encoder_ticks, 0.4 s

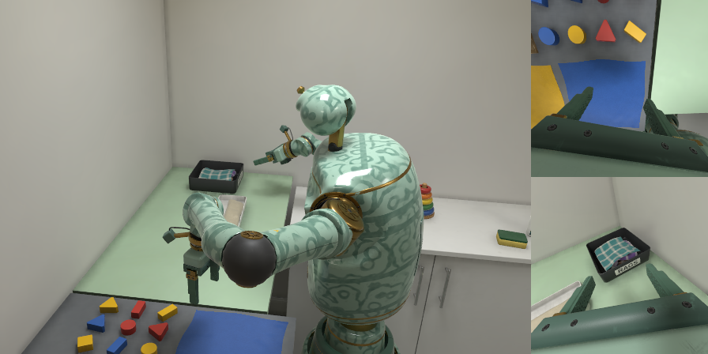R joints 139 138 -120 131 -148 52 10, 390 -573 154, 83 -31 -46, -33 -94 2, 90. L joints 134 63 -121 132 -110 94 22, 399 267 139, 0 0 -100, -24 -97 0, 89. Torso joints 230. Base. Camera 128 1188 857, 13 -91 -40, -99 -15 3
3629,3614,686,3540,360,2643,2159,90,3572,2767,671,3546,794,3122,2293,89,230,0,0,2048

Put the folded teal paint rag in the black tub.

3629,3628,687,3540,372,2625,2154,90,3572,2766,671,3545,794,3121,2293,89,229,0,0,2048
